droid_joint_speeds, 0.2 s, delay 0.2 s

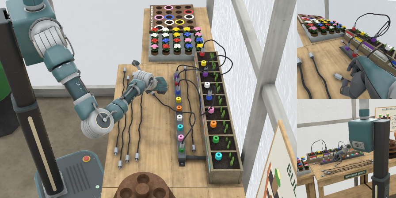R joints 14 47 -36 108 42 -47 40, 490 -126 42, -5 39 -92, 99 11 0, 14, tips 17 26 107, 17 68 108, 6 43 74, -10 41 67, -22 39 60. Torso joints 763. Base. Camera -40 -1353 1192, 28 69 -67, 92 -40 -3

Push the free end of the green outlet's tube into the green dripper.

[-0.06, -0.12, -0.04, -0.17, -0.13, 0.13, -0.01, 0.85, 0.000, 0.000, 0.000, 0.000, 0.000, 0.000, 0.000, 0.000, 0.000, 0.000, 0.000, 0.000, 0.000, 0.000, 0.000, 0.000, 0.000, 0.000, 0.00]
